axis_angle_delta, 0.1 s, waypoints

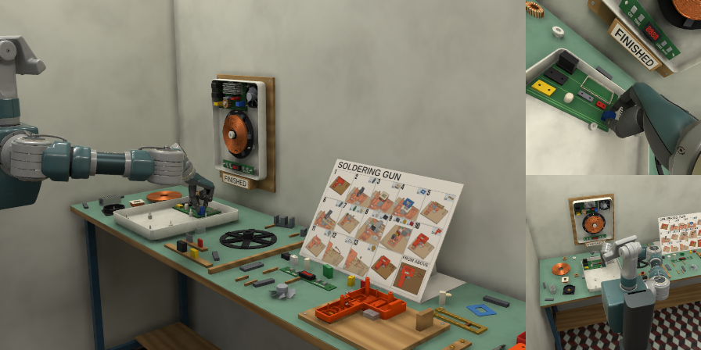R 667 1 41, -1 -1 -100, 100 -3 -1, 2, tips 15 34 124, 16 57 126, 7 45 63, -10 43 56, -22 42 51. Base. Camera -388 -1692 605, 60 77 -22, 78 -62 -1

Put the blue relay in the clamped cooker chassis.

position: 0.0 0.0 0.3; rotation: 0.84 -0.24 0.48 0.3; gripper: 0.2; thumb: 0.0 -0.1 0.0; index: 0.0 0.1 0.0; middle: 0.0 0.0 0.0; ring: 0.0 -0.1 0.1; little: 0.0 0.0 0.0
base: 0.0 -0.1 0.0
